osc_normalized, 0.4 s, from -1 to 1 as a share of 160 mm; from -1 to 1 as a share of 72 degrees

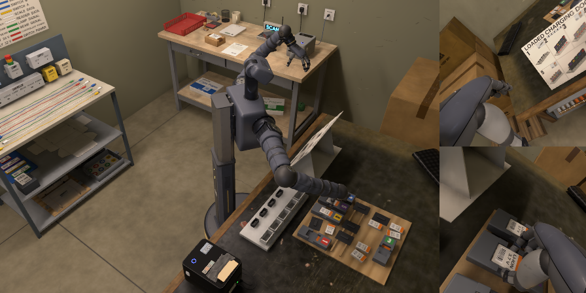R 339 -476 887, -10 10 -99, 80 60 -2, 19, tips 15 24 124, 15 70 125, 7 45 63, -10 43 56, -22 42 51. L 420 250 1255, 0 0 -100, -65 76 0, 96, tips 15 12 123, 21 -106 124, 4 -106 125, -13 -107 122, -28 -104 102. Base. Camera -484 -1531 2362, 17 73 -66, 97 -26 -4

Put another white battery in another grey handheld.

[0.000, 0.000, 0.004, 0.004, 0.002, 0.000, 0.48, -0.004, -0.080, 0.012, -0.007, 0.080, 0.012, 0.000, 0.000, 0.000, 0.000, 0.000, 0.000, 0.000, 0.000, 0.000, 0.000, 0.000, 0.000, 0.000, 0.000, 0.000, -1.00, 0.000, 0.000, 0.000, 0.000, 0.000, 0.000, 0.000, 0.000, 0.000, 0.000, 0.000, 0.000, 0.000, 0.000, 0.000, 0.000, 0.000, 0.000]
